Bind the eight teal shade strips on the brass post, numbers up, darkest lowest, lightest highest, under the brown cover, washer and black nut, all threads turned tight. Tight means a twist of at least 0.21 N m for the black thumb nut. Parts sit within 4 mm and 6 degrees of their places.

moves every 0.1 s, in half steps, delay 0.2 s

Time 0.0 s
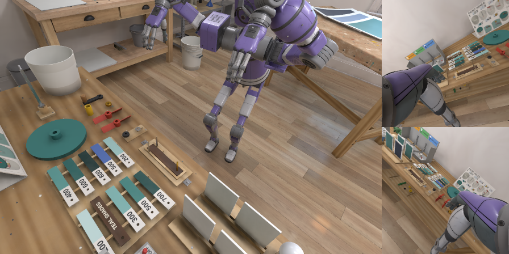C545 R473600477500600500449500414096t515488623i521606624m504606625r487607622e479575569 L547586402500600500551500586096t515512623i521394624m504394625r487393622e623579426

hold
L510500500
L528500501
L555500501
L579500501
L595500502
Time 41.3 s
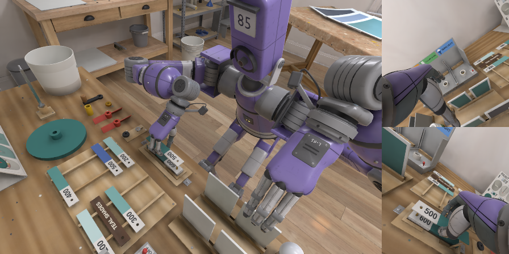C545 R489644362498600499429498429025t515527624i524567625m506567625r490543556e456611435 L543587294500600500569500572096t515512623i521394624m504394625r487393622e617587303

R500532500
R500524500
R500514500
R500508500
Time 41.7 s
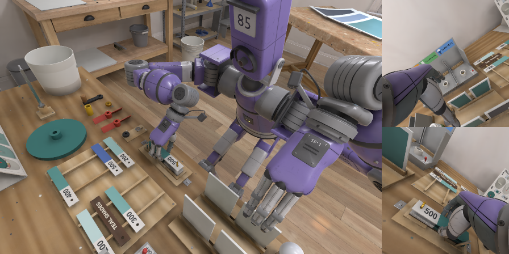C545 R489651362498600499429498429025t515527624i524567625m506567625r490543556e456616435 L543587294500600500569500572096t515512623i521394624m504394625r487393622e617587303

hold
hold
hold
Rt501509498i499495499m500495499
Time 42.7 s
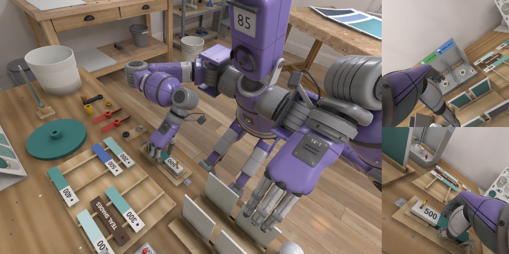C545 R489653362498600499429498429028t515525625i524568625m506568626r490543556e456617436 L543587294500600500569500572096t515512623i521394624m504394625r487393622e617587303

R465434488r500499504
R437452475r500497506
R412480467r500498508
R403500463
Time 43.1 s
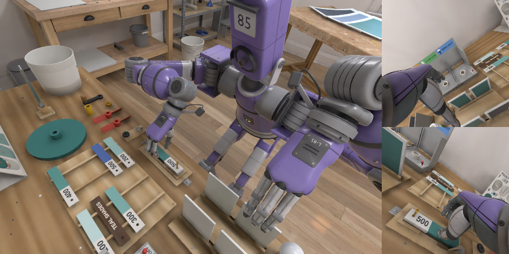C545 R485642361498600498429498429032t515523625i524570625m506570626r490543556e456611436 L543587294500600500569500572096t515512623i521394624m504394625r487393622e617587303

R401506463r500500504
R401510463
R401510461r500500502e501500496
R401512461e500500486
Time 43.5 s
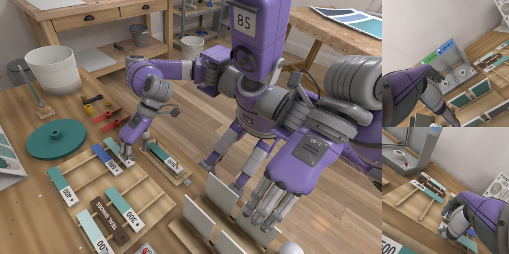C545 R465640353499600499429498429032t515523625i524570625m506570626r490540564e456612439 L543587294500600500569500572096t515512623i521394624m504394625r487393622e617587303

R401512461
R403512463
R403510461
R401512461
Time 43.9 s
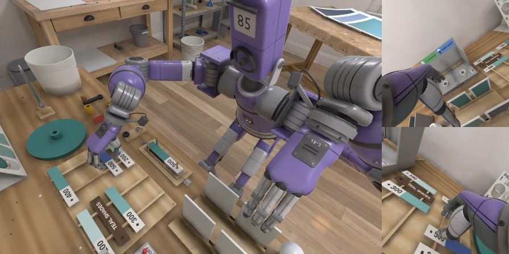C545 R444642345499600499429499429032t515523625i524570625m506570626r490540566e456613436 L543587294500600500569500572096t515512623i521394624m504394625r487393622e617587303

R403514461
R409516464
R420522468500498502500
R451528480
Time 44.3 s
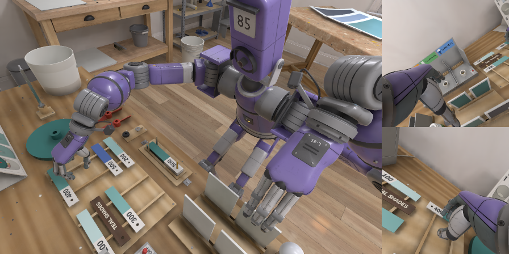C545 R422644337499600499429499429032t515523625i524570625m506570626r490540566e457613426 L543587294500600500569500572096t515512623i521394624m504394625r487393622e617587303

R479530490
R494522497
hold
R500502498
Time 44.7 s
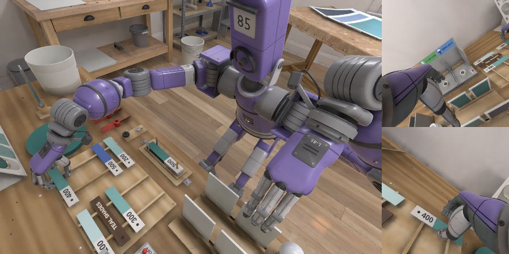C545 R411650332499600499430499428032t515523625i524570625m506570626r490540566e460614417 L543587294500600500569500572096t515512623i521394624m504394625r487393622e617587303

hold
hold
R500510500
R500522500
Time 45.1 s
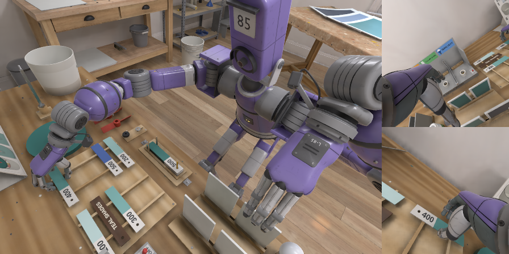C545 R410651332498600499430498429032t515523625i524570625m506570626r490540566e460615417 L543587294500600500569500572096t515512623i521394624m504394625r487393622e617587303

R500526500
R500520500
R502512500
hold
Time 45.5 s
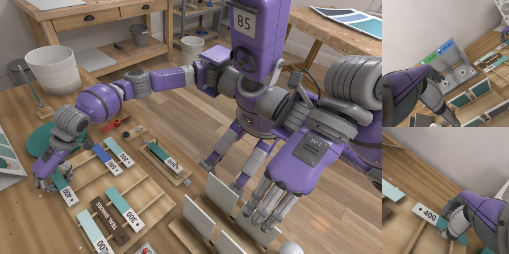C545 R411655332498600499430498429032t515523625i524570625m506570626r490540566e460616417 L543587294500600500569500572096t515512623i521394624m504394625r487393622e617587303

R500500500
hold
Rt500504500i500497500m500496500
Rt500506500i500495500m500494500
R500500500i500495500
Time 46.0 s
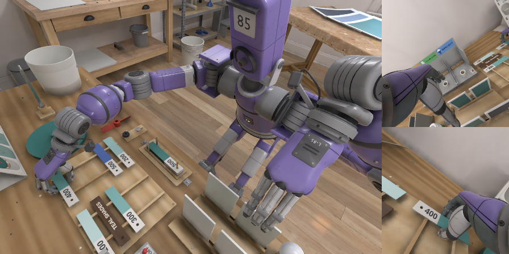C545 R411656332498600499430498429032t515523625i524570625m506570626r490540566e460617418 L543587294500600500569500572096t515512623i521394624m504394625r487393622e617587303

Rt500502500i500499500m500499500
Rt501508498i499497499m500497498r500500499
Rt502515496i499494498m500494497r500500497
R500498500t502519494i499491497m500491496
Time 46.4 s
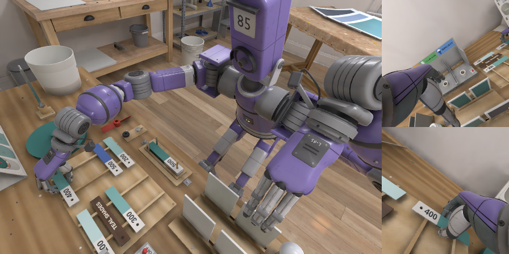C545 R411656332498600499430498429027t515525625i524567626m506567626r490540566e460617418 L543587294500600500569500572096t515512623i521394624m504394625r487393622e617587303

R500482500r500500497
R506462501i499491498m499490497r500500497
R529446511
R555444521r500500497
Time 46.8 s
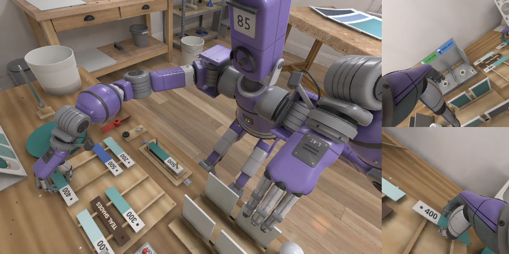C545 R411653332498600499430498429025t515527624i524567625m507567625r490540563e460617417 L543587294500600500569500572096t515512623i521394624m504394625r487393622e617587303

R578462531
R595480536t501518495r500501497
R603490540500502498500
R603492542
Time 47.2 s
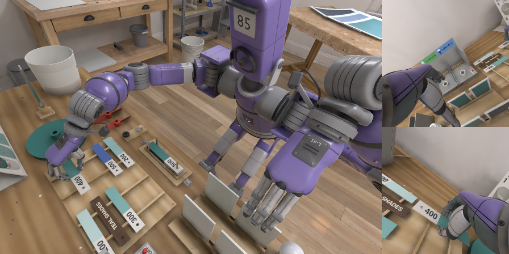C545 R424644337498600498430497429025t515527624i524567625m506566626r490540559e458613426 L543587294500600500570500572096t515512623i521394624m504394625r487393622e617587303

R605492542r500501498
R605492540
R605490538
R603490538
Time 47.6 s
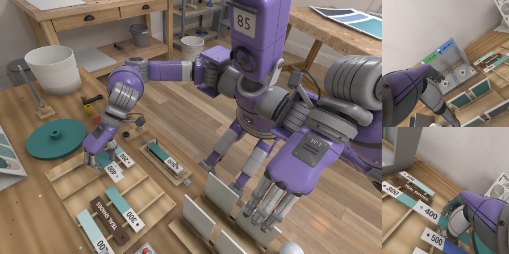C545 R447641346498600498429497429025t515527624i524567625m506566626r490542557e456613437 L543587294500600500570500572096t515512623i521394624m504394625r487393622e617587303

R605492540
R605496540
R601502539
R592508534e504486478
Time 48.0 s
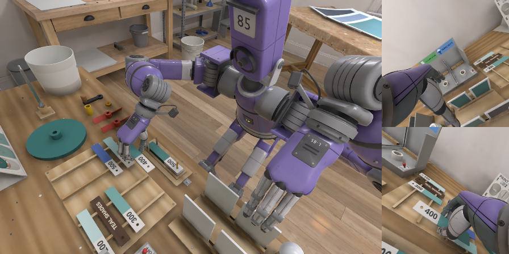C545 R469640354498600498429497429025t515527624i524567625m506566626r490542556e456612439 L543587294500600500569500572096t515512623i521394624m504394625r487393622e617587303

R573510526e501490480
R548510518
R521506508
R508502501
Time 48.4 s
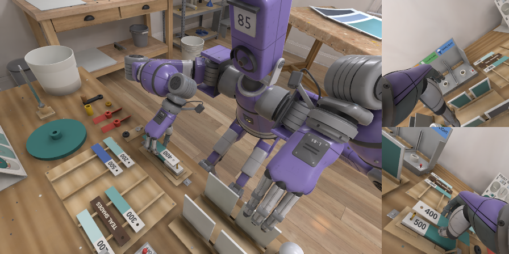C545 R487641361498600498429497429025t515527624i524567625m506566626r490542556e456610436 L543587294500600500570500572096t515512623i521394624m504394625r487393622e617587303

hold
hold
R500502500500498500500
R502504500500494500500
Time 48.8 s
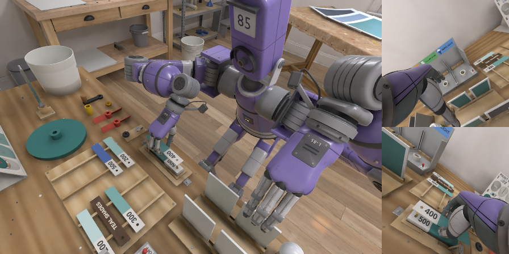C545 R489641362498600498429498429025t515527624i524567625m506566626r490542556e456610434 L543587294500600500569500572096t515512623i521394624m504394625r487393622e617587303

R502506500
R500508500
R500510500
R500514500
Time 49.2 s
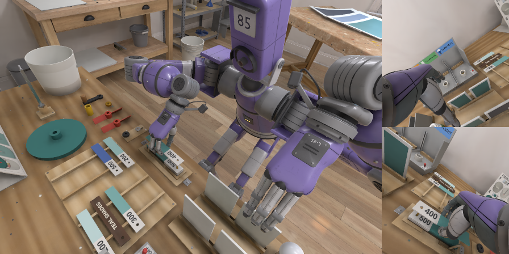C545 R489642362498600498431498427025t515527624i524567625m506566626r490542556e456610435 L543587294500600500569500572096t515512623i521394624m504394625r487393622e617587303

R500526500
R500540500
R498538500
R500528500
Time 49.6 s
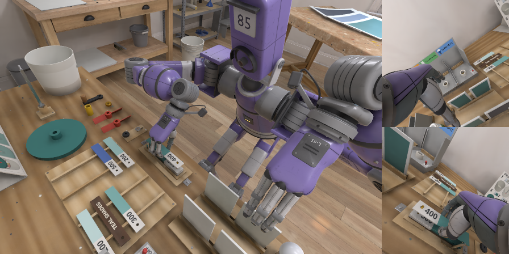C545 R489647362498600498431498427025t515527624i524567625m506567626r490542556e456612435 L543587294500600500569500572096t515512623i521394624m504394625r487393622e617587303

R500516500
hold
hold
hold
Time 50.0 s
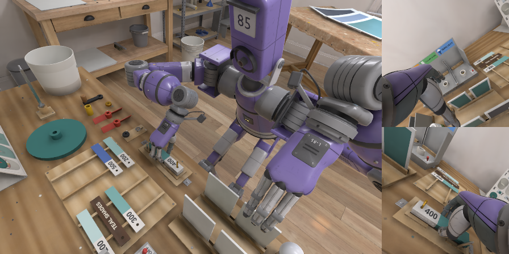C545 R489652362498600498431498427025t515527624i524567625m506567626r490542556e456616436 L543587294500600500569500572096t515512623i521394624m504394625r487393622e617587303

Rt500509498i499495499m500495498
R500502500t500501500i500499500m500499500
R500500500t500499500i500501500m500501500
R500496500t500499500i500502500m500502500
R500480500t500498500i500503500m500503500
R498462498
R489444480
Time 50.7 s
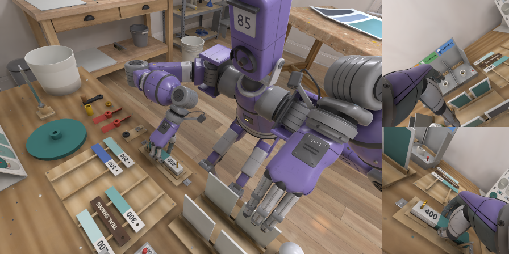C545 R489652362499600498431498427029t515524625i524569626m506568626r490542556e456615436 L543587294500600500569500572096t515512623i521394624m504394625r487393622e617587303

R477440458m500501500r500499504
R463462431r500498506
R450488412r500498506
R445508406500502500500r500499506
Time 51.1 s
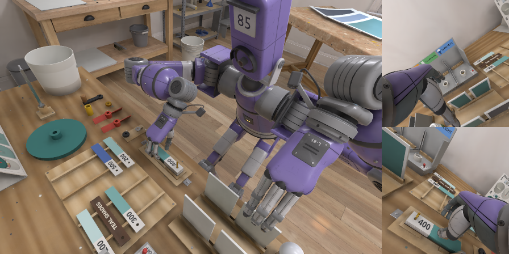C545 R486642357498600498431498427032t515523625i524570626m506570626r490542557e456611433 L543587294500600500569500572096t515512623i521394624m504394625r487393622e617587303

R445516404
R445520404r500500503
R447520408
R448524410
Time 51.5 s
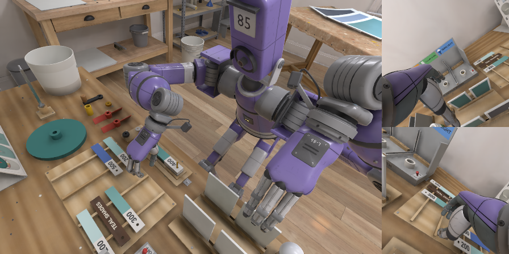C545 R475641337499600499431499428032t515523625i524570626m506571626r490540565e459611421 L543587294500600500569500572096t515512623i521394624m504394625r487393622e617587303

R455530419m500500499
R472534449
R488534478
R495522495
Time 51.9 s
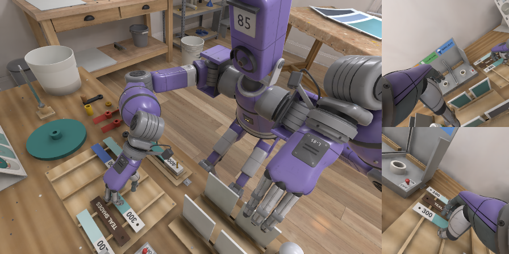C545 R464646318499600499431499428032t515523625i524570626m506571626r490540566e464613409 L543587294500600500569500572096t515512623i521394624m504394625r487393622e617587303

hold
hold
hold
R500512500500502500500
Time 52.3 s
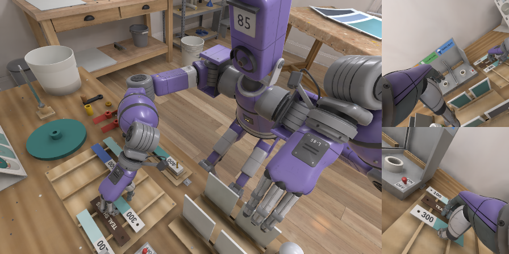C545 R462651315499600499431498428032t515523625i524570626m506571625r490540566e464615407 L543587294500600500570500572096t515512623i521394624m504394625r487393622e617587303

R502522500
R502526500
R500522500
R500512500
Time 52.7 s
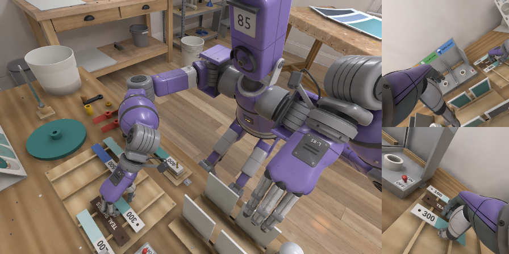C545 R463653315499600499430498429032t515523625i524570626m506571625r490540566e464616407 L543587294500600500569500572096t515512623i521394624m504394625r487393622e617587303

hold
R500502500
Rm501500501
R500502500
hold
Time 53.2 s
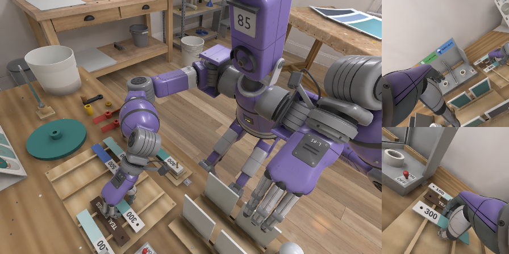C545 R463656315498600498430498429032t515523625i524570626m506570625r490540566e464618407 L543587294500600500569500572096t515512623i521394624m504394625r487393622e617587303

R500502500t500506500i499494500m500496500
Rm500495500
R500502500i500493500m500494500
R500502500t501504499i500497499m500498499
Rt501511497i499495498m499496498r500501498
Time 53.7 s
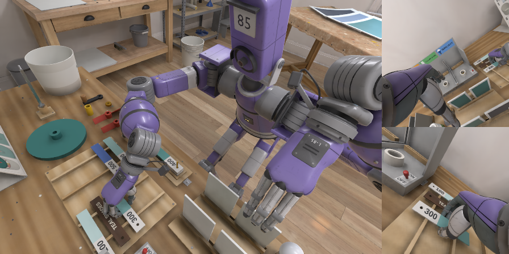C545 R463656315499600499430498429027t515525625i524567626m507567626r490540566e464618407 L543587294500600500569500572096t515512623i521394624m504394625r487393622e617587303

Rt502518495i499493498m499494497r500500497
Rt502519494i499492497m499493497
Rt502519495i499491498m500492497r500500497
R500492500i499490497r500500497
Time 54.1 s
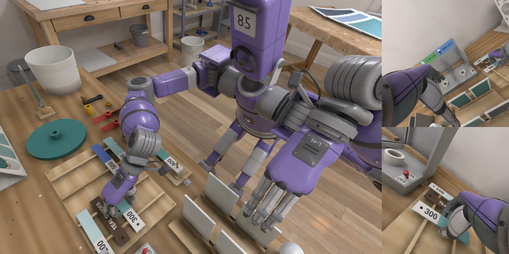C545 R463656315499600499430498429025t515526624i524567626m506567625r490540564e464618407 L543587294500600500569500572096t515512623i521394624m504394625r487393622e617587303

R500474500
R506454511r500501497
R517442529
R528446551
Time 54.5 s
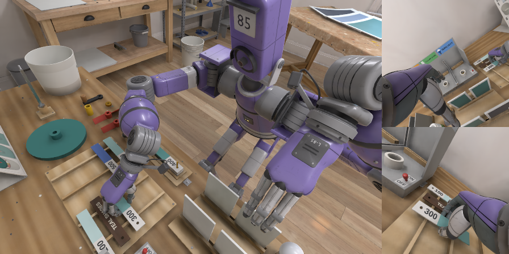C545 R463653315499600499430498429025t515527624i524566625m507567625r490540560e464617407 L543587294500600500569500572096t515512623i521394624m504394625r487393622e617587303

R540462574r500501497
R548476587500502500500
R550482591
R552486592
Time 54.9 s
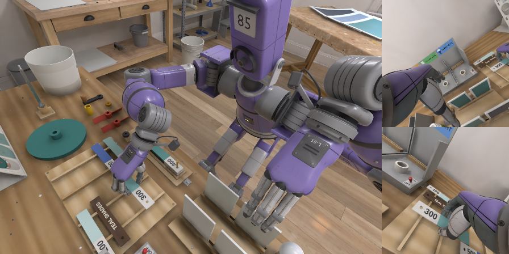C545 R470643328498600498430497429025t515527624i524566625m507567625r490542557e461612414 L543587294500600500570500572096t515512623i521394624m504394625r487393622e617587303

R552490590
R550494588
R545502583
R537508569
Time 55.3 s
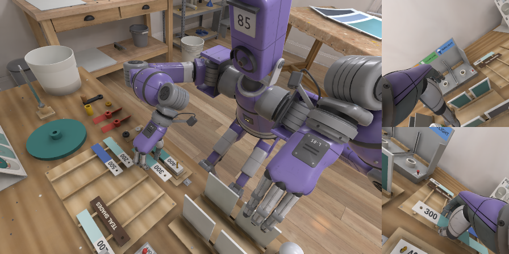C545 R481640348498600497430497429025t515527624i524566625m507567625r490542556e457611426 L543587294500600500570500572096t515512623i521394624m504394625r487393622e617587303

R528510549502502498500
R516506527e500492510
R506504511
hold
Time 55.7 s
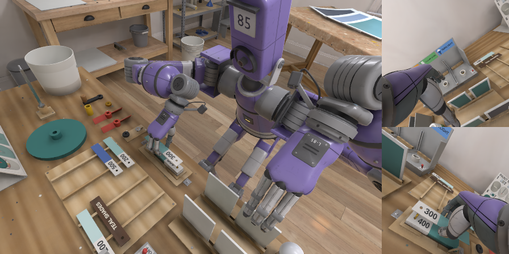C545 R488641361498600498429497430025t515527624i524566625m507567625r490542556e456611433 L543587294500600500569500572096t515512623i521394624m504394625r487393622e617587303

hold
hold
R500502500502498500500
R502506500
R502512500500498500500
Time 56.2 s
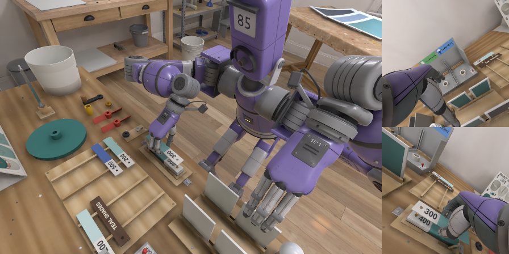C545 R489642362499600498429498430025t515527624i524566625m507567625r490542556e456610434 L543587294500600500569500572096t515512623i521394624m504394625r487393622e617587303

R500518500
R498528500
R500536500
R500534500
